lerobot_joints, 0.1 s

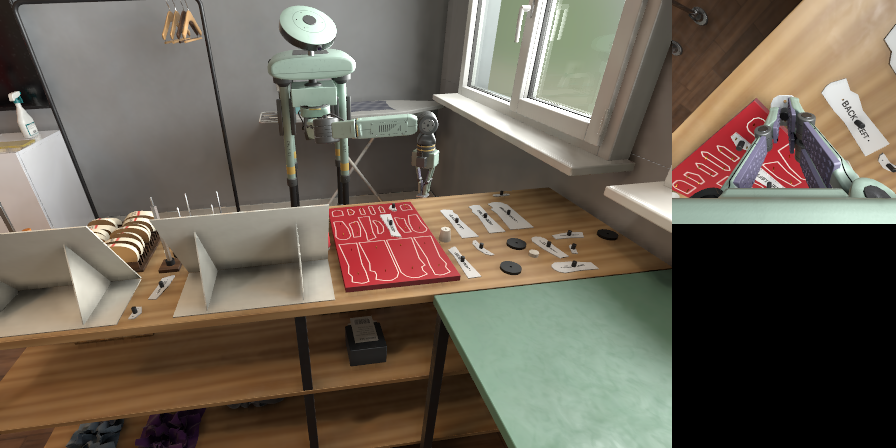R joints 1 103 -88 77 -78 93 -65, 696 373 83, 1 2 -100, 62 79 2, 9. Torso joints 554. Base. Camera 1950 -54 666, -87 6 -49, 9 100 -4
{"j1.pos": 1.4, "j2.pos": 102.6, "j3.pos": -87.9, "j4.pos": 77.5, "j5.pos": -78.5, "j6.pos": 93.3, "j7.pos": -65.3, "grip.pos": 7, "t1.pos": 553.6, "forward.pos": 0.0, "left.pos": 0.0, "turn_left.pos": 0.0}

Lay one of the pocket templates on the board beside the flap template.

{"j1.pos": 5.7, "j2.pos": 101.7, "j3.pos": -86.5, "j4.pos": 80.3, "j5.pos": -79.0, "j6.pos": 95.1, "j7.pos": -88.5, "grip.pos": 0, "t1.pos": 553.6, "forward.pos": 0.0, "left.pos": 0.0, "turn_left.pos": 0.0}
